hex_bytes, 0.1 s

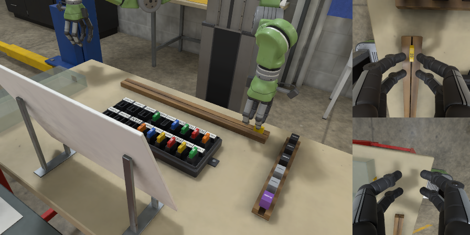R -382 413 1081, 0 100 0, 39 0 92, 32, tips 18 -24 146, 18 24 146, -18 24 146, -18 -24 146. L 257 474 641, 0 100 0, -55 0 -84, 18, tips 18 17 146, 18 -17 146, -18 -16 147, -18 17 147. Base. Camera 530, 2 59 80, 100 -4 0

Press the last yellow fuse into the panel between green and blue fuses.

800800800800800800BDA8008008008008008008008008008008008008047FE833800800800EB98007F180080080F80080080F8008007F0800800800800
